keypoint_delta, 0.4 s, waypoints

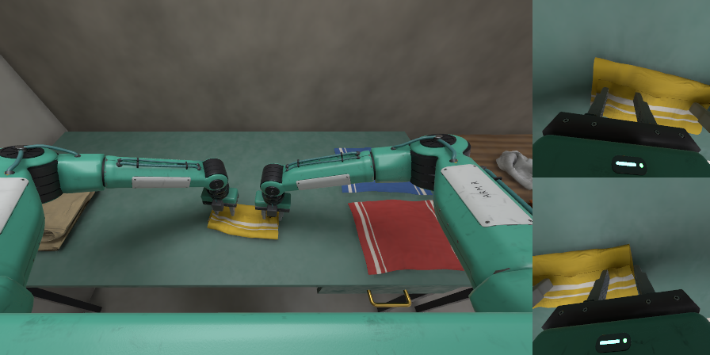R 21 673 383, 0 100 1, 100 0 -10, 46. L -150 673 402, 0 100 1, 99 0 -10, 48. Base. Head 0 50. Camera 1504, 0 77 64, 100 0 0

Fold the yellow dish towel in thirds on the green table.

R500513498501501500501500501 L502515500501501500501501500 B500500500 E500500
